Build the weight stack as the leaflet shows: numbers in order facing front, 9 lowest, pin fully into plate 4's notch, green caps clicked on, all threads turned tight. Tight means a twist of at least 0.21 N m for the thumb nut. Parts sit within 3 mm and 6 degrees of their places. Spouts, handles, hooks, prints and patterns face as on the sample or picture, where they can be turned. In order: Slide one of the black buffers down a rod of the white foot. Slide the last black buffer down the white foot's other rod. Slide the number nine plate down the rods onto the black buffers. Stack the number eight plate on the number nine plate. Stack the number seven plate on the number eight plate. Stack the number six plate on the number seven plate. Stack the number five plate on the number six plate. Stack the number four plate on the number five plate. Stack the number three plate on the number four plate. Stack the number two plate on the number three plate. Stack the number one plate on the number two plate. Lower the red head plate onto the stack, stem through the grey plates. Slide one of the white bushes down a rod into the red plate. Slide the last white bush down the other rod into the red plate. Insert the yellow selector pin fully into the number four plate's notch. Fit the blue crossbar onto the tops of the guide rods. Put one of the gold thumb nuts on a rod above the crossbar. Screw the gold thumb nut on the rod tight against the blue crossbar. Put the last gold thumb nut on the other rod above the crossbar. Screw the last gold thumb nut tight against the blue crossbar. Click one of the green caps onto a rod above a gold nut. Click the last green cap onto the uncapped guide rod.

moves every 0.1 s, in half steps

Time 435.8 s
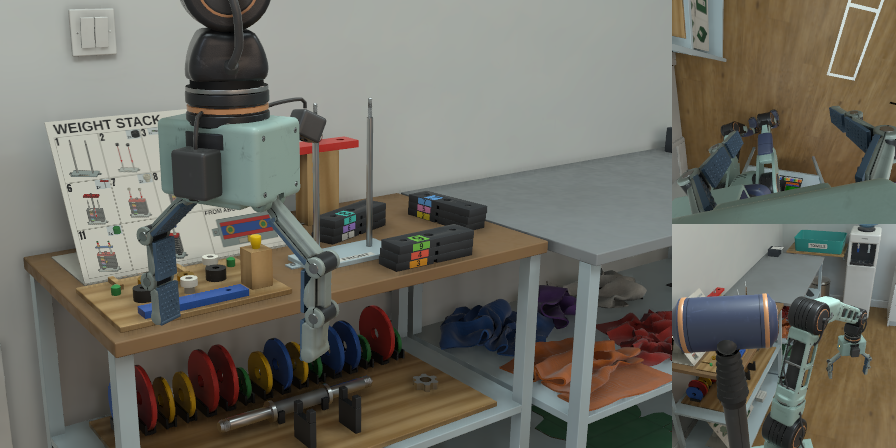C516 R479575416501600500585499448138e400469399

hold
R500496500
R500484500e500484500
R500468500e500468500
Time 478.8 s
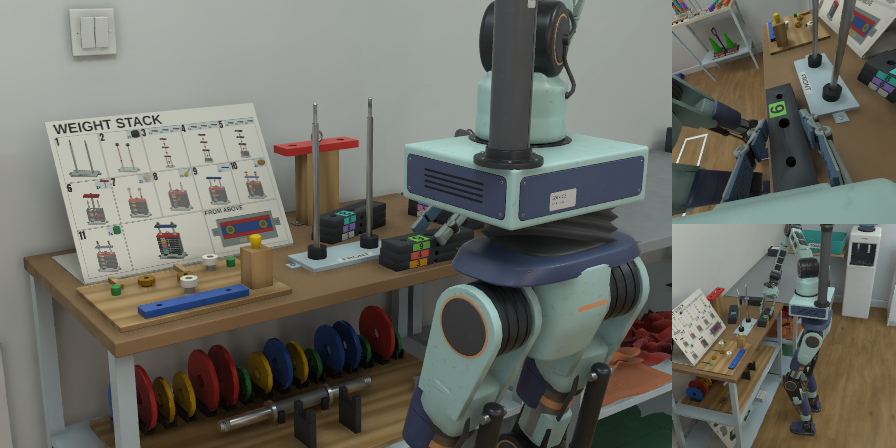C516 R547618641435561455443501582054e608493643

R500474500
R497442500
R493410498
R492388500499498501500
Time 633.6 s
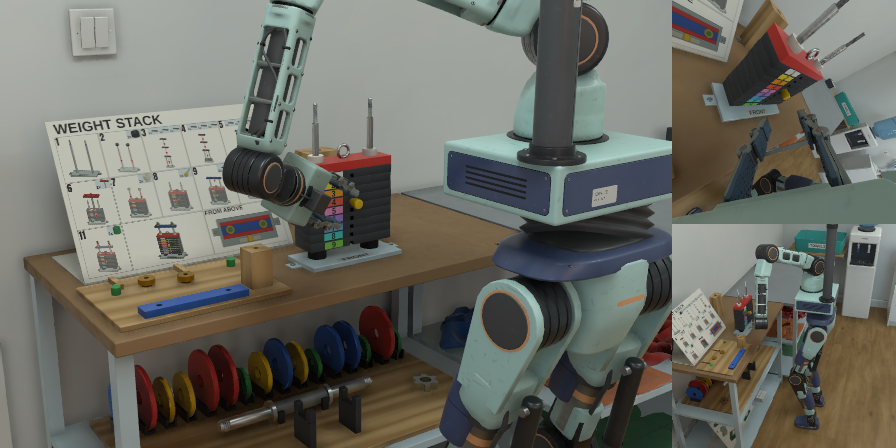C516 R501597609546540579551415514050e501489573

R477494469491528519500
R476496471491530519500
R474496472492530521500
R474496472492530521500
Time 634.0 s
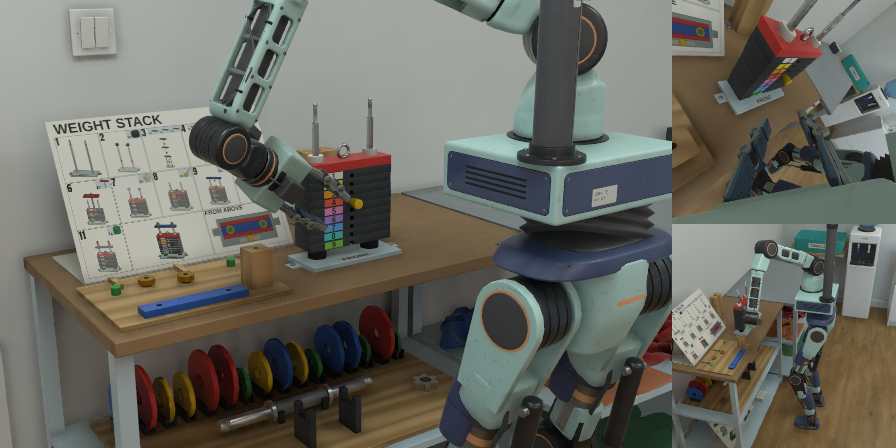C516 R496596602554553565566425506050e503486577

R474498472492528521500
R473500476492528521500e508490526
R470500476492530521500
R470502476492530521500
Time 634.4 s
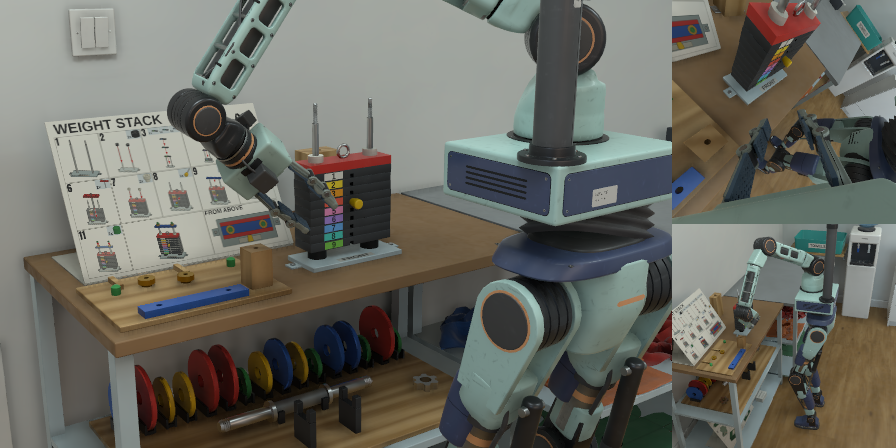C516 R489596597558566549577437494050e504484582

R468504475492528521500
R467506476494528522500
R465506478494528522500
R463508477494528522500
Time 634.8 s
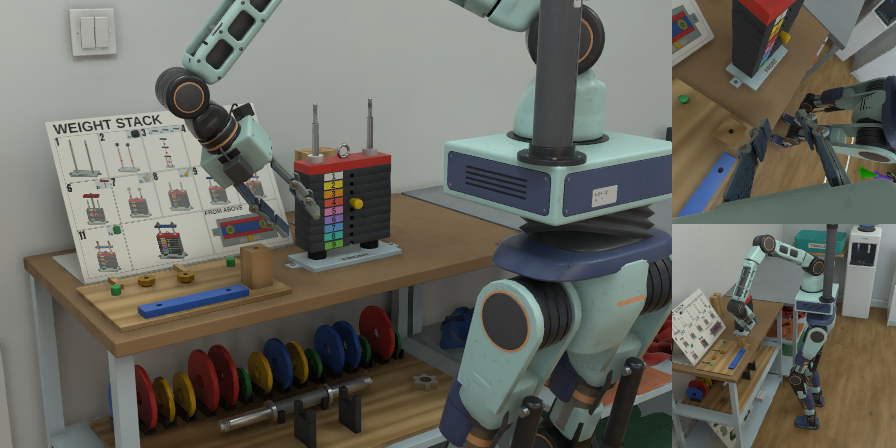C516 R482597591554577533584449480050e506482585

R463508477496528523500
R463510477496530523500
R458512479496530523500
R457514480496528523500
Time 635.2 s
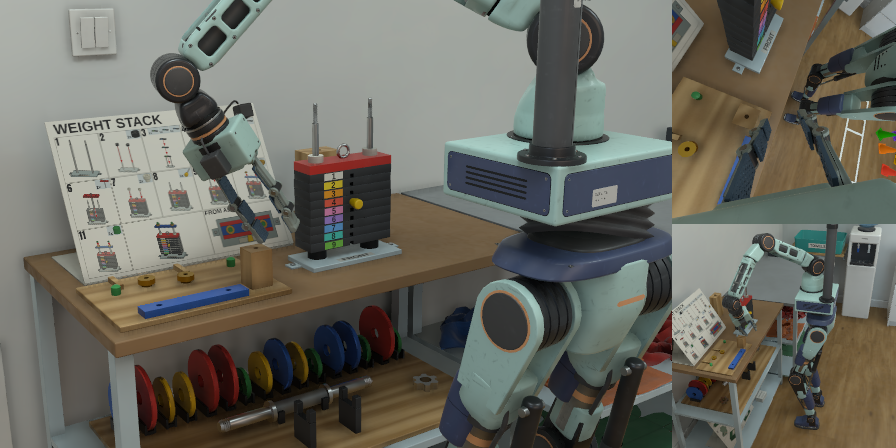C516 R474599587546586519585463462050e506481587

R457514480496528523500
R457514480498528524500e505496514
R455516481498528524500e504496513
R453518481498528524500
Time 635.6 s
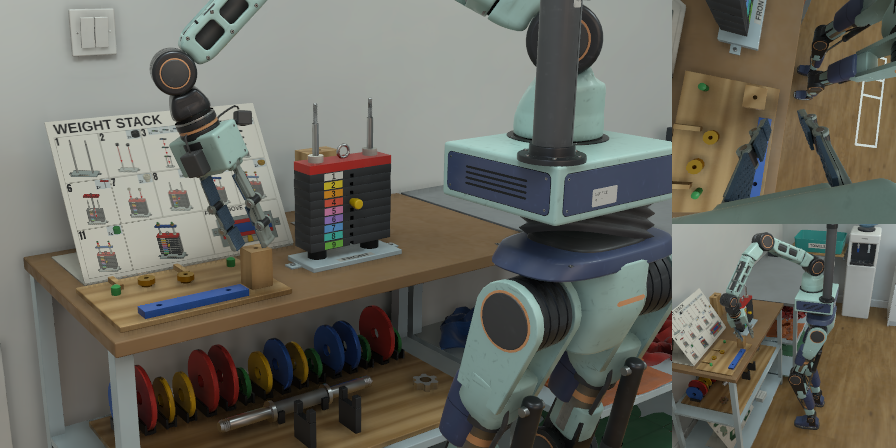C516 R464602582534594509580477445050e507481589

R452520484498528524500
R452520484499528525500
R454520486501528524500
R452522487501528524500
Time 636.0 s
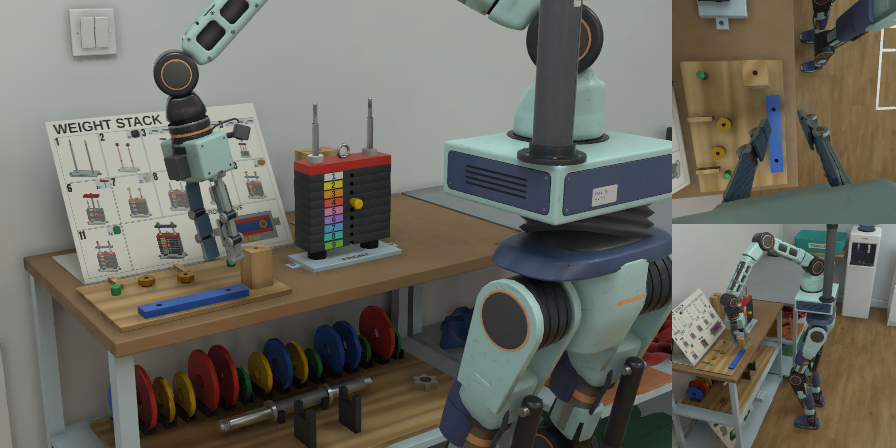C516 R453607579517598503569490428050e507480588

R454524488501528524500
R459520491499524523500
R470514495499516517500
R482508498500510511500
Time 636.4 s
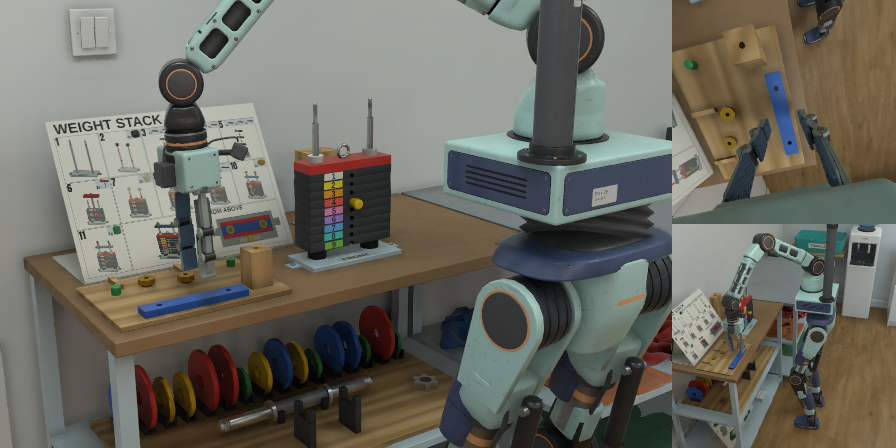C516 R445611577502600501557499418050e506481586

R490504498500506506500
hold
R500502500501500501500
hold
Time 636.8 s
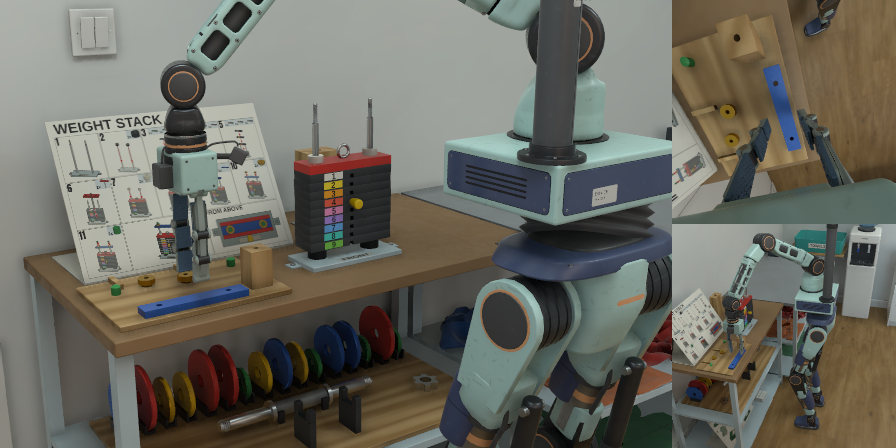C516 R443612577499600501554501416050e506480585

R500500500
hold
hold
hold
R500516500
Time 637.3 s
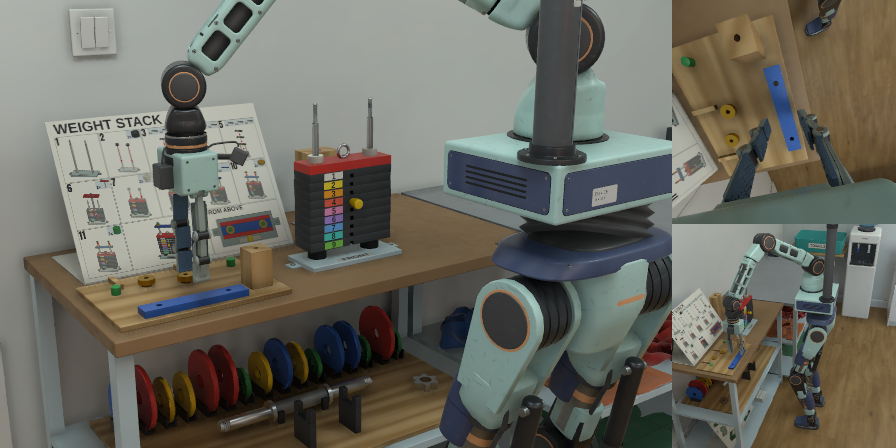C516 R443612577499600501554501416050e506480585

R501532499e488520490
R501542499e485524487
R500540500
R500534500
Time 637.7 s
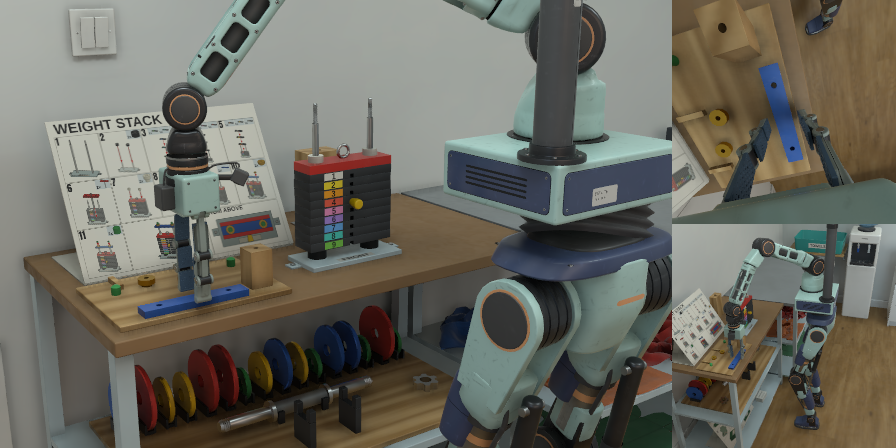C516 R443621577499600501554501416050e503485583

R501524501
R500512500
hold
R500500500
hold
R501500501500500500460
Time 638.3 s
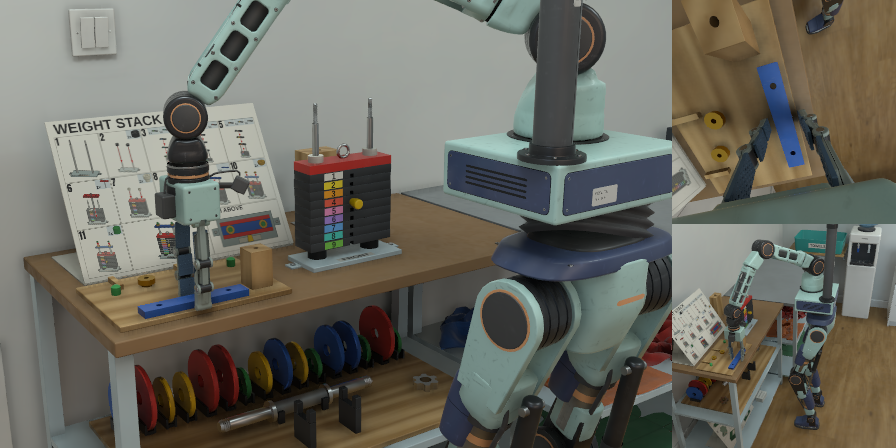C516 R443623577499600501554501416050e502487583

R500500500500500500460
R500500500500500500460
R500500500500500500460
R500500500500500500470
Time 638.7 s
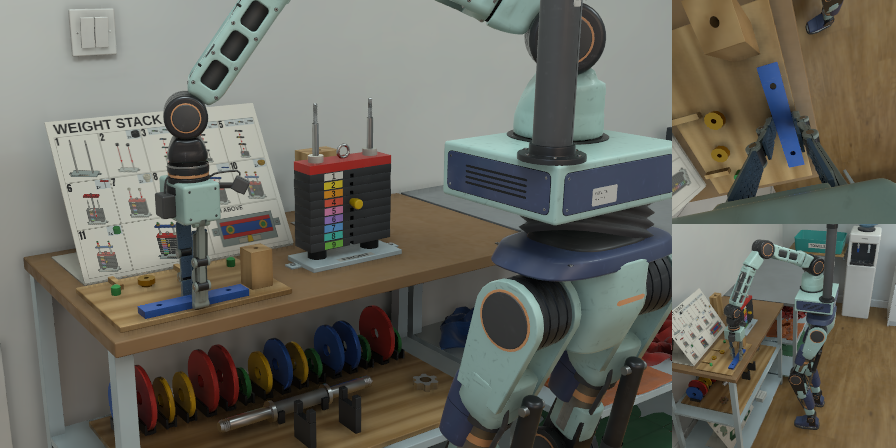C516 R443623577499600501555501416029e502487583

hold
R501496499
R502474493
R502448485
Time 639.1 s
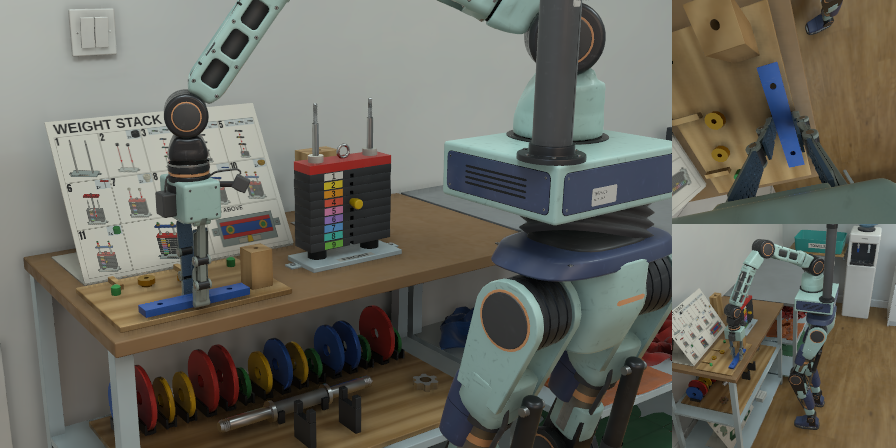C516 R444621576499600501554501416029e503486583

R509422478499502499500
R523406478
R537404493
R550412513499500499500
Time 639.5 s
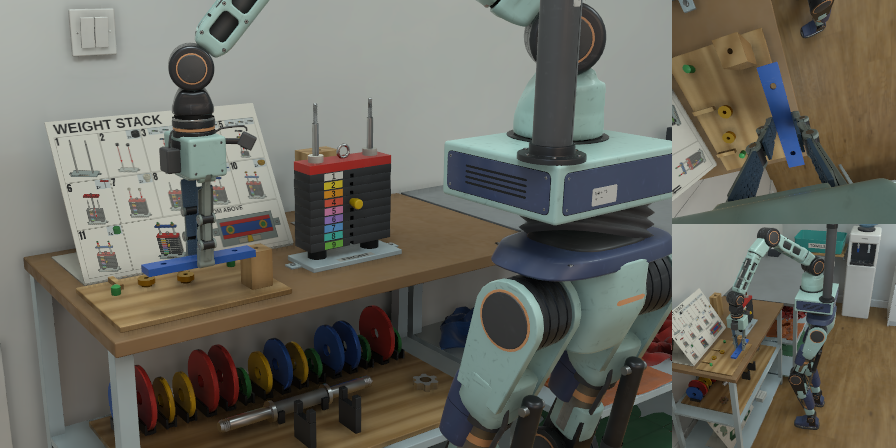C516 R448602573499600501554501416029e512471581

R560422535e564432528
R566432548499500496500e564440533
R569438556
R567444560
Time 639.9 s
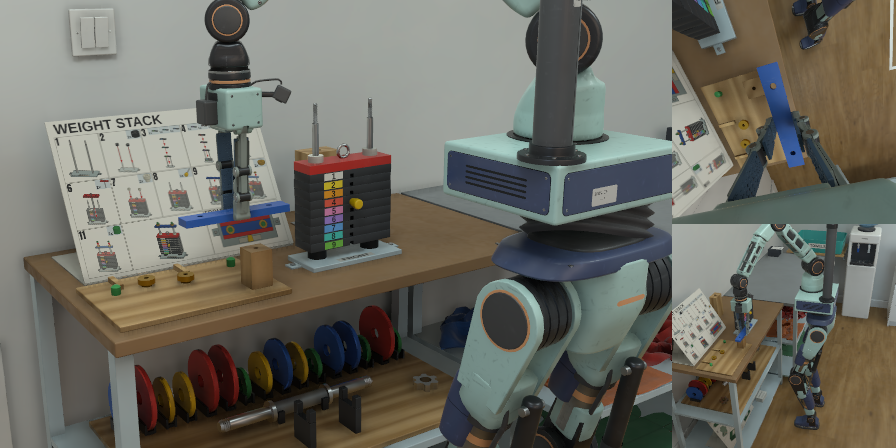C516 R462587582500600500554500416029e527457587

R566448565500500497500
R567450566
R565450567
R565450567500498497500
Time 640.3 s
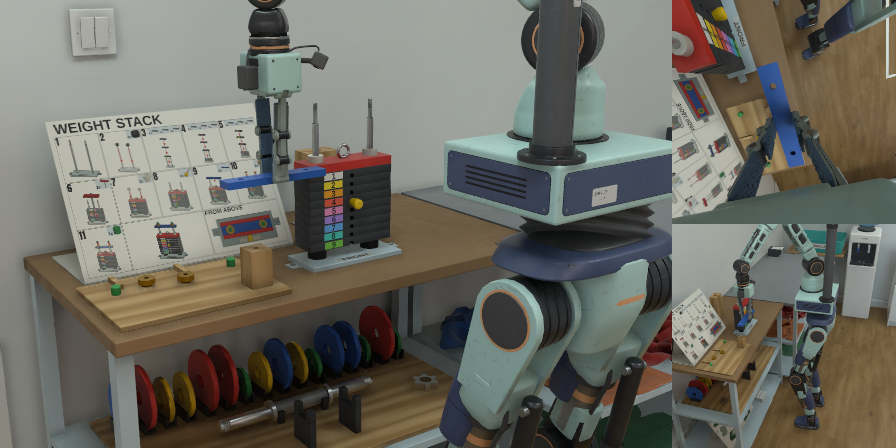C516 R477576596501600500554499416029e542447590

R564448569
R563448570
R560448570
R560446570500500500500
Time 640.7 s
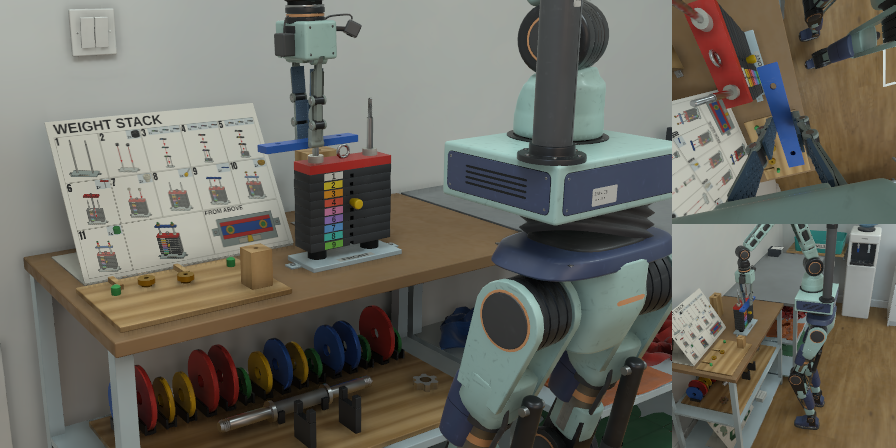C516 R491564611501600499554499416029e556441589

R557446573501500501500
R553448574
R550448577
R544450577503500500500
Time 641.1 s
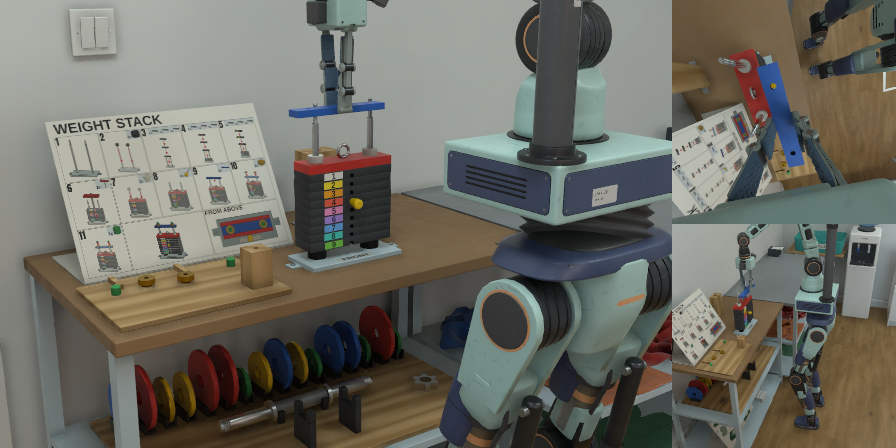C516 R503552628500600500555500416029e567438587

R533462562
R521476543
R510488526
R505494512500500500500
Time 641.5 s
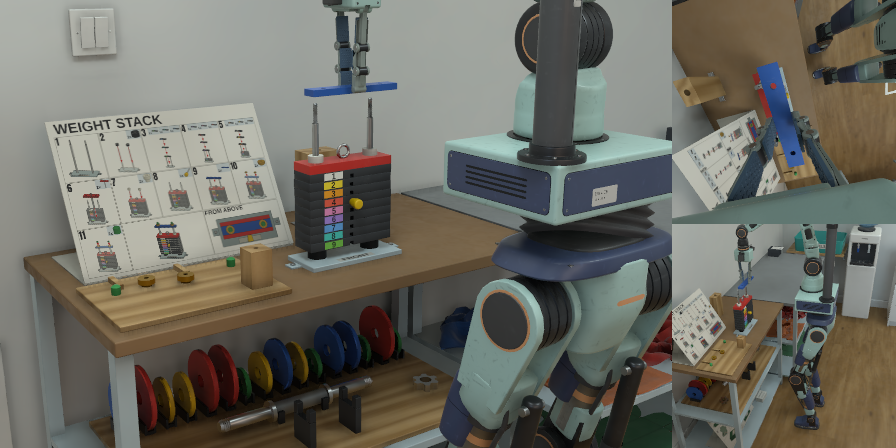C516 R508547638500600501554501416029e569437587

hold
hold
hold
hold
hold
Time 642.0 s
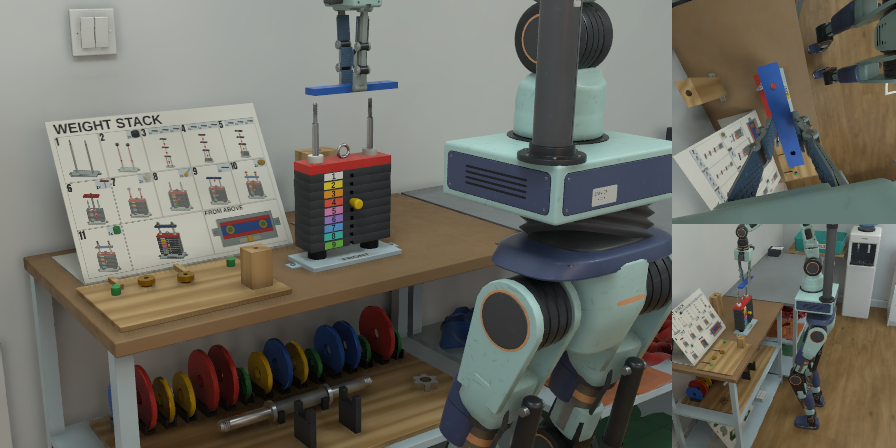C516 R509546639500600501554501416029e569437587

R489506518
R480512532501502501500
R479520533
R486522524500500503500
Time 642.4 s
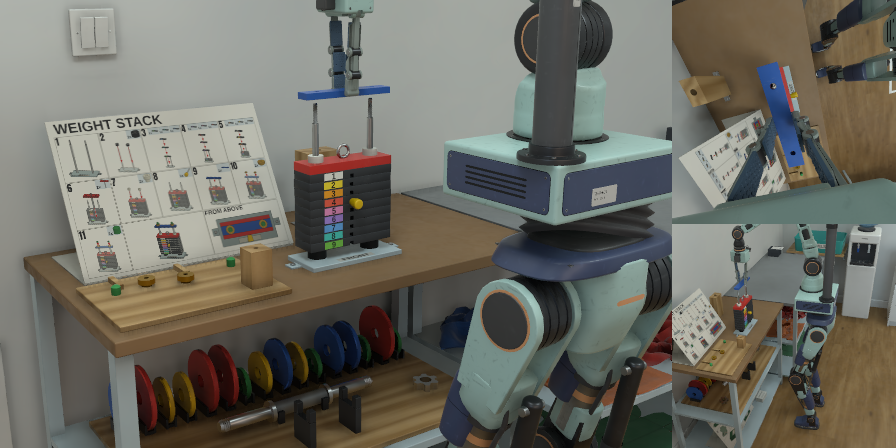C516 R505550644500600501554501416029e565439592

R494522511
R498518504
hold
R500502500
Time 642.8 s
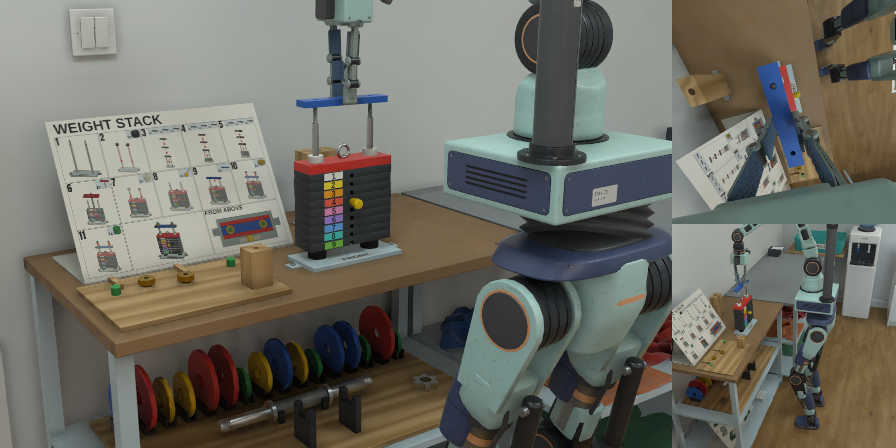C516 R505553645499600501554502416029e564440594

hold
hold
R500518500
R500534500
R500536500
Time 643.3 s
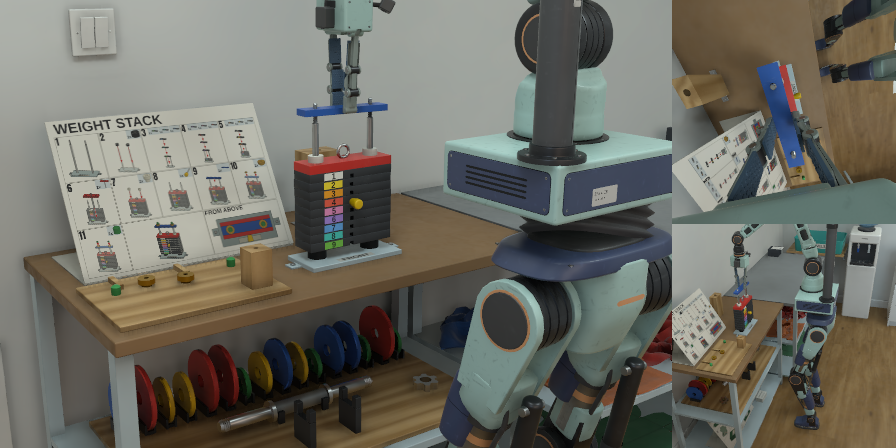C516 R505558645499600501554501416029e562441596

R500526500
R500514500
hold
hold
R500502500500500500520
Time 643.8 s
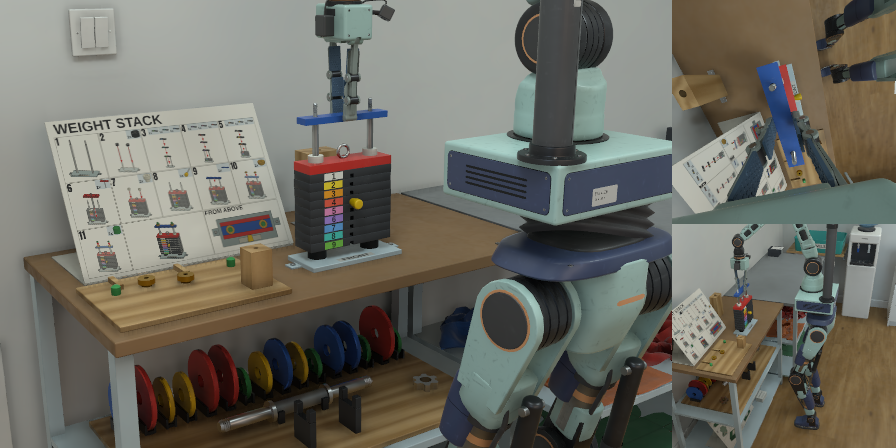C516 R505560645499600501554502416029e561441597

hold
hold
hold
hold
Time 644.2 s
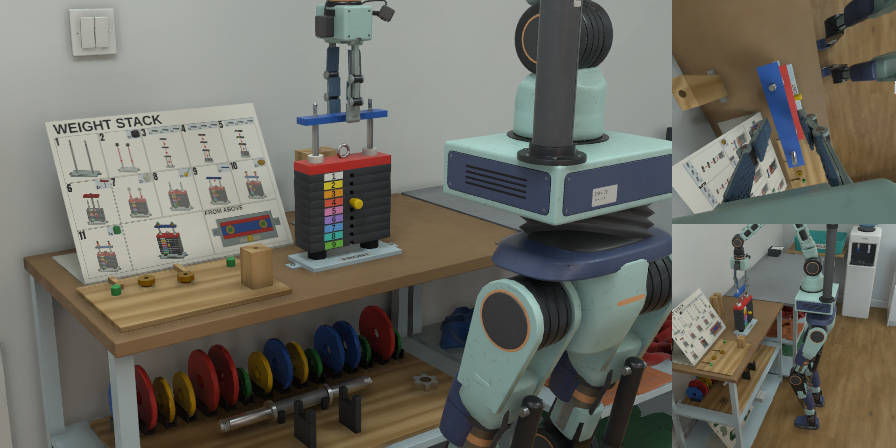C516 R505561645499600501554502416049e561441597

hold
R500486500
R500462500
R482448489500496500500
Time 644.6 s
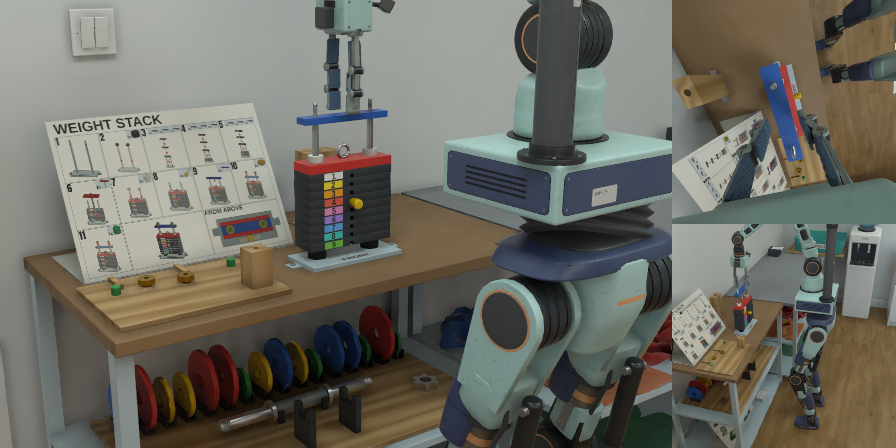C516 R504555645499600501554502416049e562440595

R450448473499488501500
R425466458499482501500
R417492449497478503500
R419518445497478503500e463516518
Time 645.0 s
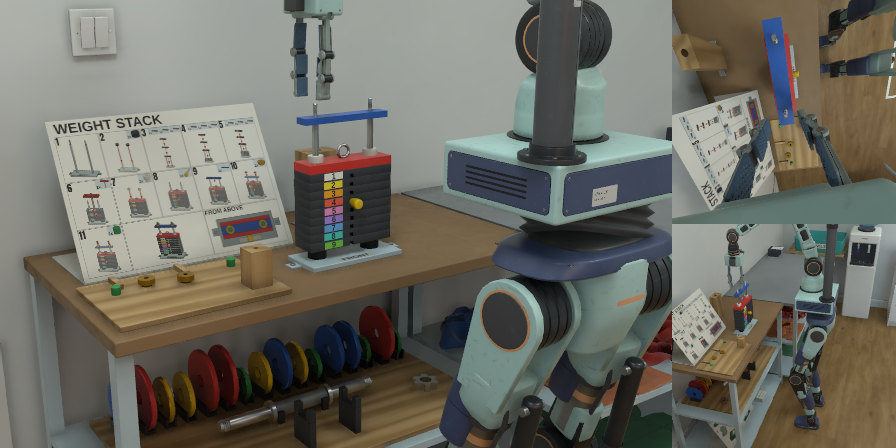C516 R488550635497600500566501425049e559441594

R420538443497476503500
R424552448497476503500
R430560451497478503500
R434568455497478503500
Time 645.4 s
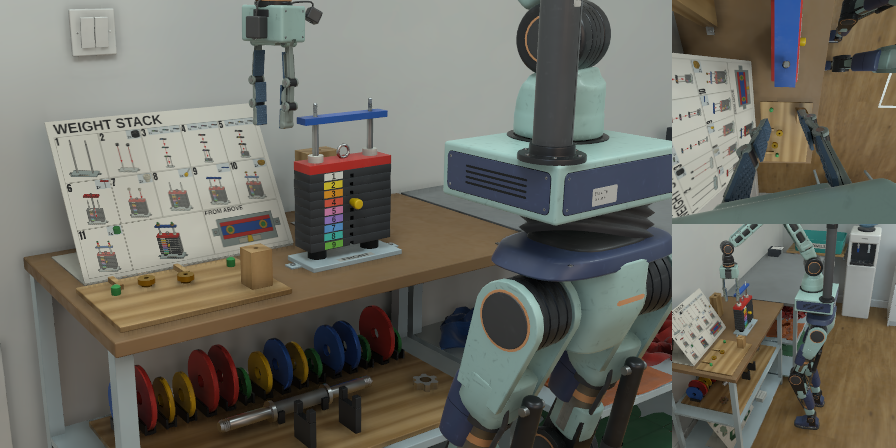C516 R472562624497600497578501437049e547447599

R439572461497478503500
R442576461499480501500
R443580465499480501500
R443582468499480501500
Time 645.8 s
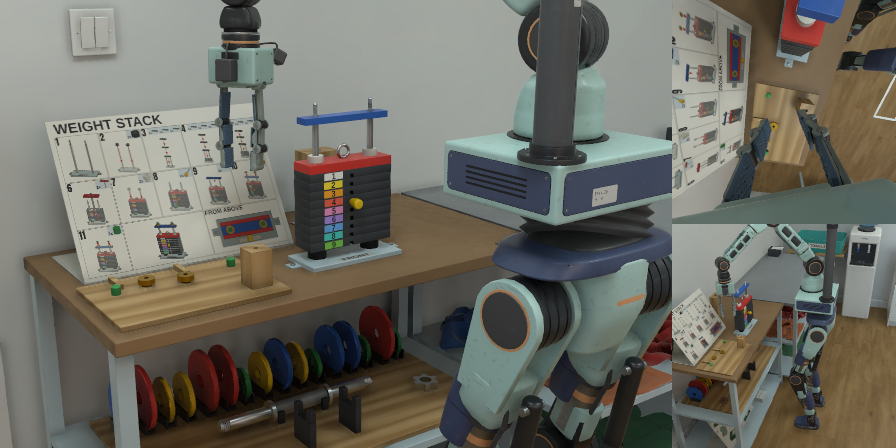C516 R459579616498600495587499450049e533457603

R444582473501480501500
R444582473503480500500
R444582475503480500500
R441584475504480502500e441574498
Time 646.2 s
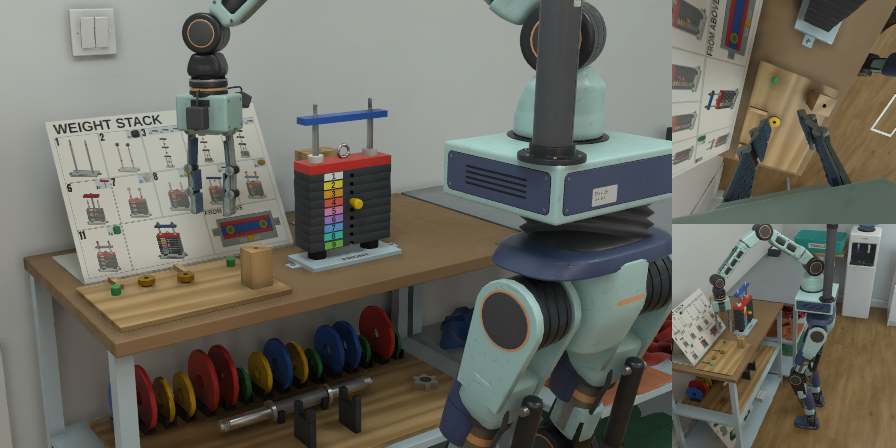C516 R446598610500600496593499464049e518472604

R442582472507478502500
R450568473507480502500
R463546477504484502500
R476528486503490503500
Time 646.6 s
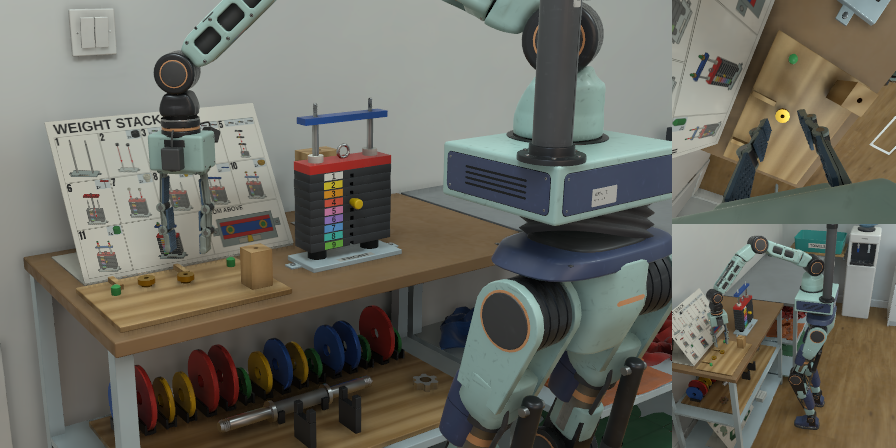C516 R437611605500600500597500477049e507487601

R488514492503496503500
R494504497501498501500
hold
hold
hold
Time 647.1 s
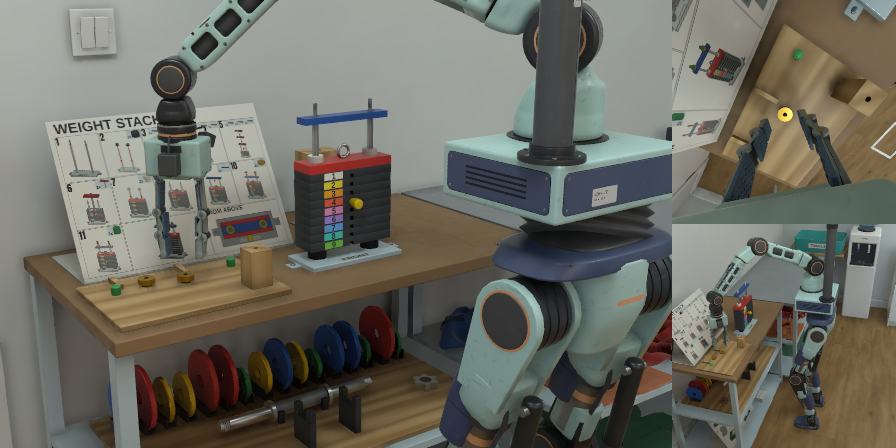C516 R436612604499600501598501479049e506488600

hold
hold
R501524499
R503548497
R501552499
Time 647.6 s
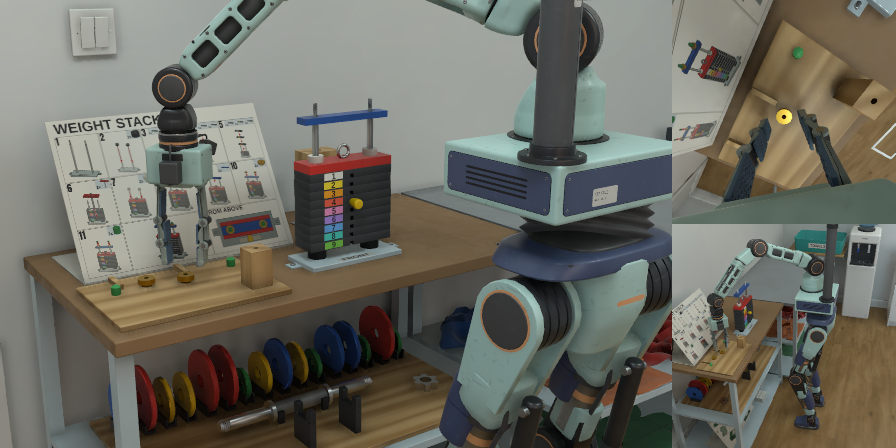C516 R436617604499600501598501479049e505491600

R500540500
R500520500
R500506500
hold
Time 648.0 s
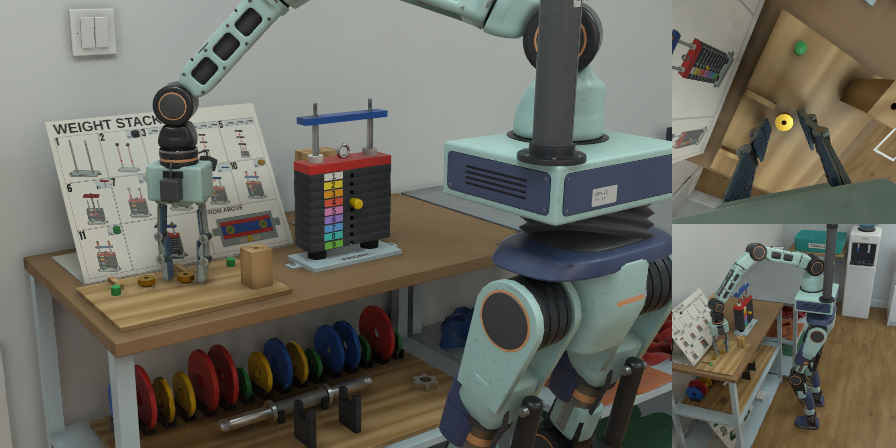C516 R436622604499600501598501479049e503495600

hold
R500500500500500500460
R500500500500500500460
R500500500500500500460
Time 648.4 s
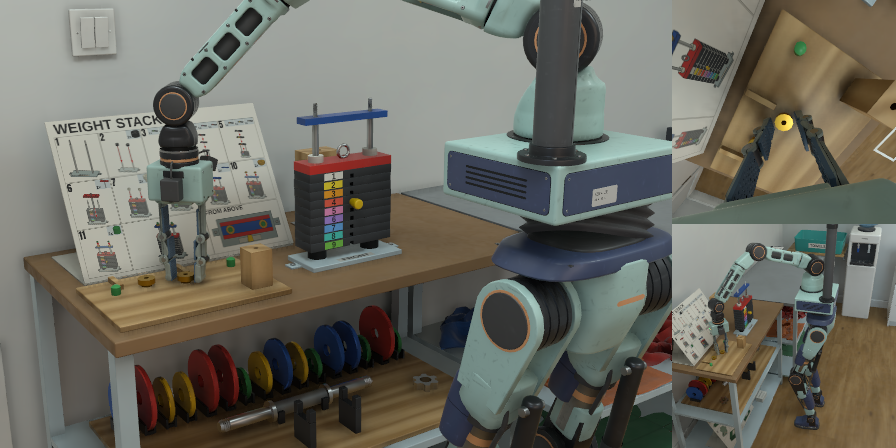C516 R436622604499600501598501479032e503495600

R500500500500500500462
hold
hold
R503488503500498500500
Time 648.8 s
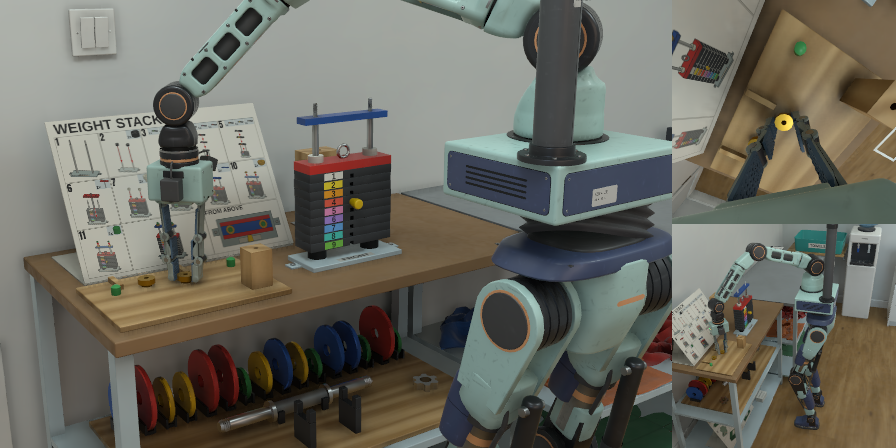C516 R436622604499600501598501479029e503495600

R508466506500492500500
R519440515500484500500
R532422525501476499500
R540414531501470499500e550430527
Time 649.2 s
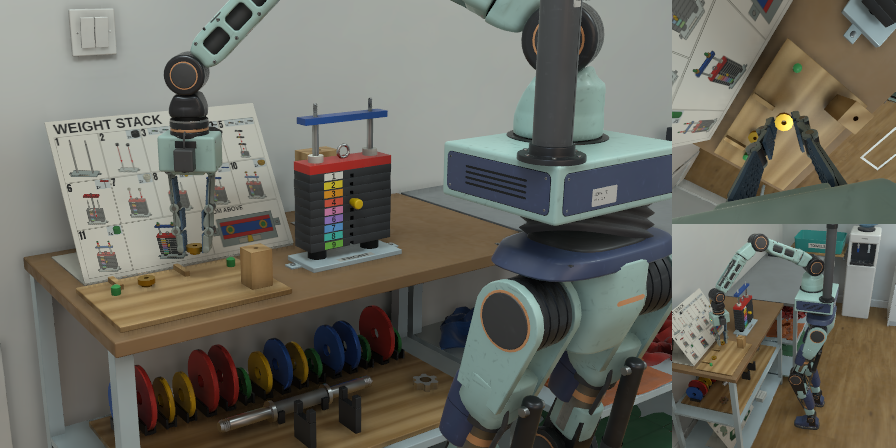C516 R441608608499600502600501493029e509484602

R544414533501466499500
R544416536501466499500
R543414537500466497500
R544416536500464497500
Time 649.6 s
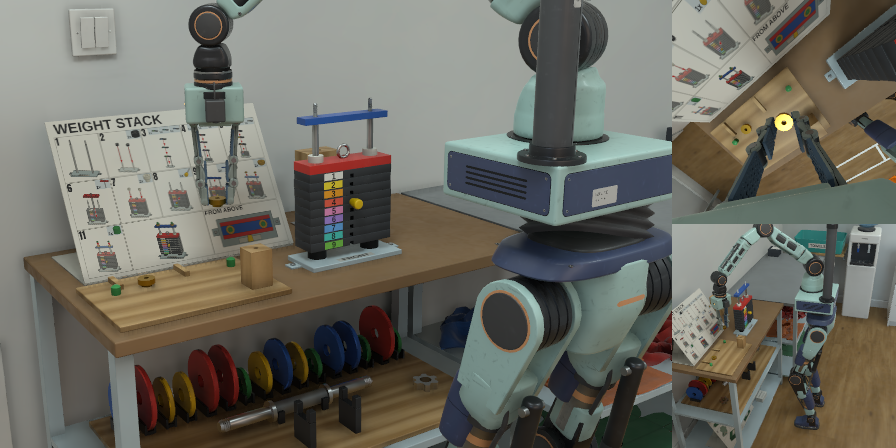C516 R451589616499600503598501519029e521470607

R544416536499464499500
R544418536499466499500
R543418537500466497500
R543422537500464497500
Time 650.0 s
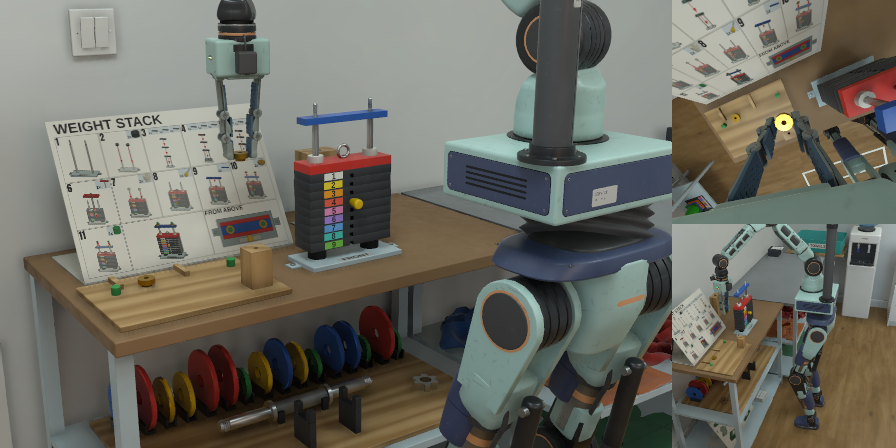C516 R460571623498600502589500545029e535459609

R543428534499464499500
R544432533500466500500e558468506
R546432531501466499500
R547440530500464497500
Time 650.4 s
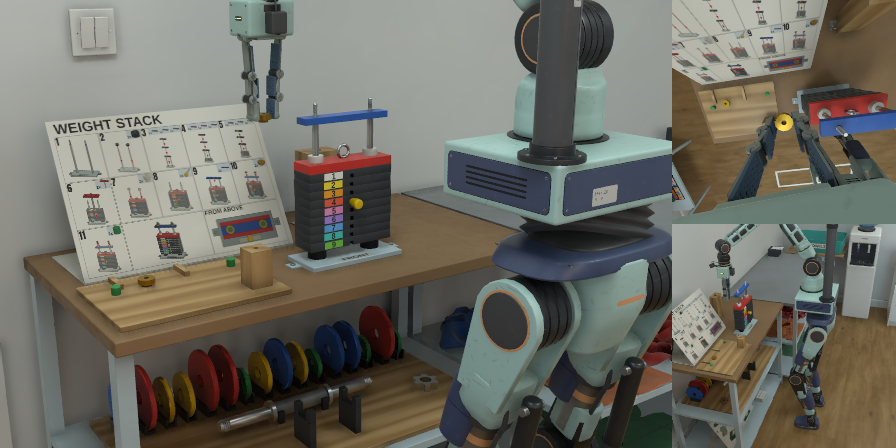C516 R470556631498600502574500567029e548451610

R550446530499464499500
R556454527499466499500
R561462525499466499500
R557474520499470499500
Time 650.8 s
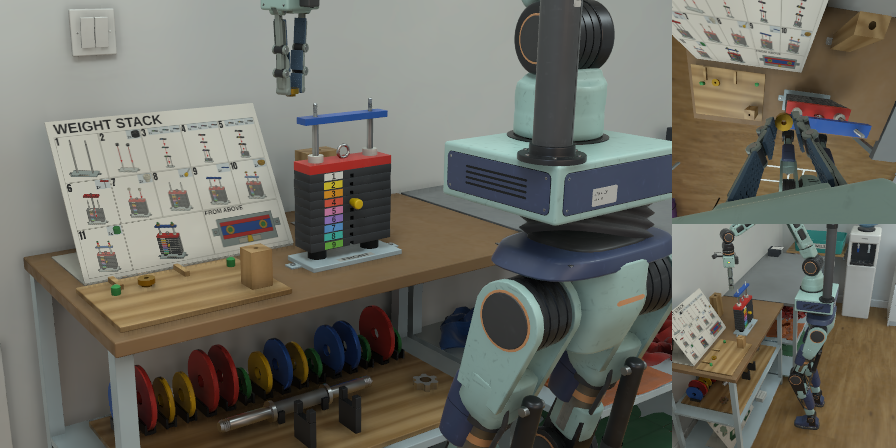C516 R483547636498600501554500584029e560445607

R546488514499478499500
R529498508500486497500
R515500505500492497500
R507500502
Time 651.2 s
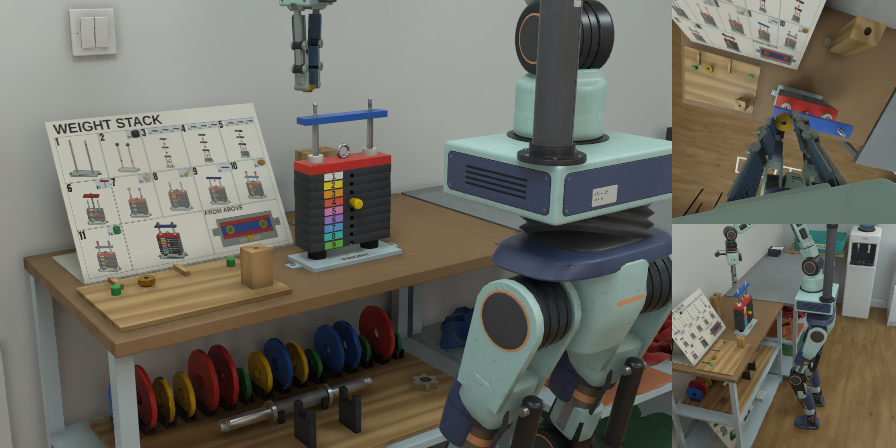C516 R489546638499600501546500589029e564443605

hold
hold
hold
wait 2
R510508496
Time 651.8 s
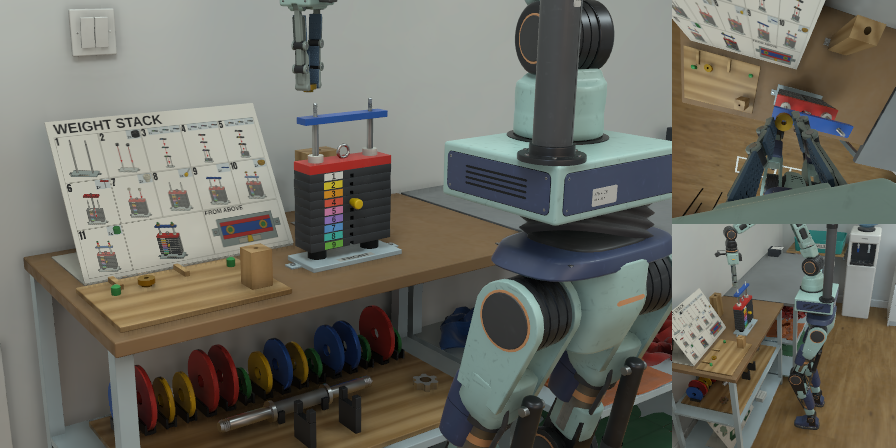C516 R489546638500600501546500589029e565443605

R519518491
R516522493
R507522496
R501520499
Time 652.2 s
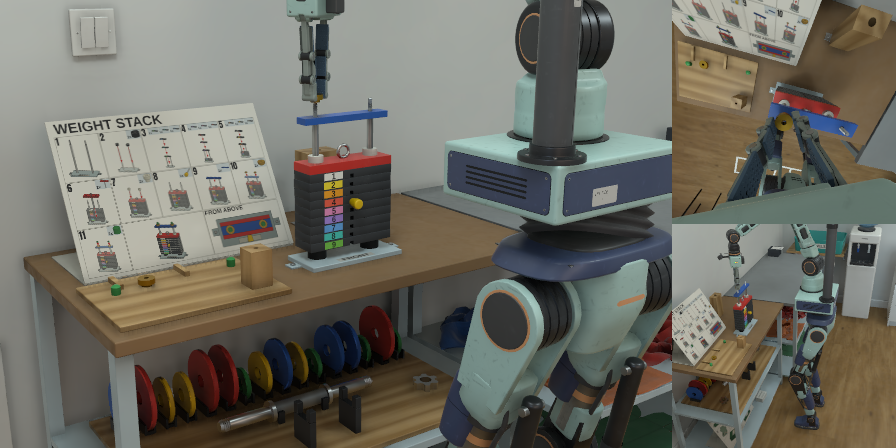C516 R492551637500600501546500589029e565443604

R501518499
R500510500
hold
hold
